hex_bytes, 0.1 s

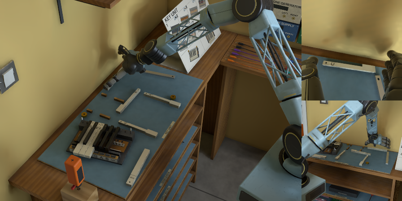R -168 1157 1507, -68 64 36, 37 -12 92, 152, tips 0 -105 168, 30 102 171, 0 103 170, -30 103 171. Camera 1223, 0 67 75, 100 0 0

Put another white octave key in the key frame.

7F87FA815800800800000800800800800800800800800800800800800
